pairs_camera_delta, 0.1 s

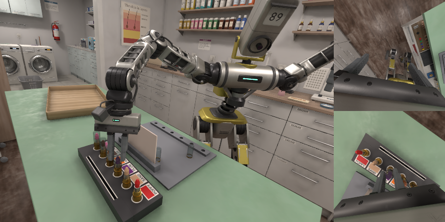R -137 124 466, -9 98 17, -100 -9 -2, 22. L 632 -78 602, -9 92 37, -99 -6 -9, 110. Base. Camera 398, 9 -92 -37

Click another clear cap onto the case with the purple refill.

R: position x=+0 y=-1 z=+2 grip=-21 | base forward=+0 left=+0 turn_left=+0.0
